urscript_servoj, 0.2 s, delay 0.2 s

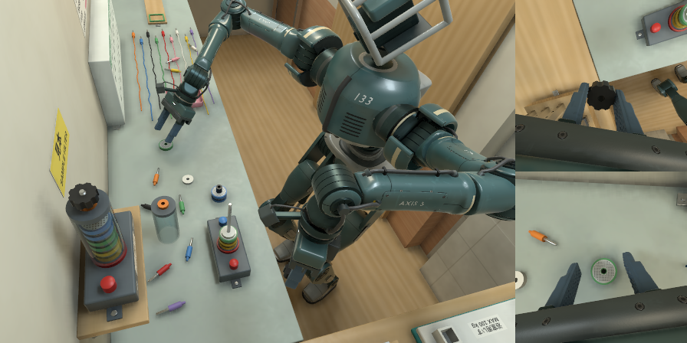R joints 108 72 -121 114 -121 47 52, 516 -335 58, 61 5 -79, 8 -100 0, 60. L joints 136 47 -127 84 112 -84 159, 526 326 256, 19 4 -98, -74 -65 -17, 35. Torso joints 365. Base. Camera 788 509 856, -42 -52 -74, -84 54 9
servoj([1.8781, 1.2602, -2.1206, 1.9962, -2.1070, 0.8171, 0.9003]) # right
rq_move(115) # right
servoj([2.3815, 0.8134, -2.2214, 1.4718, 1.9612, -1.4691, 2.7795]) # left
rq_move(173) # left
set_torso([0.365])
set_base([0.000, 0.000, 0.0000])

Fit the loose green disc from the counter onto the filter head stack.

servoj([1.8507, 1.2535, -2.1235, 1.9886, -2.1367, 0.7967, 0.9212]) # right
rq_move(122) # right
rq_move(255) # left
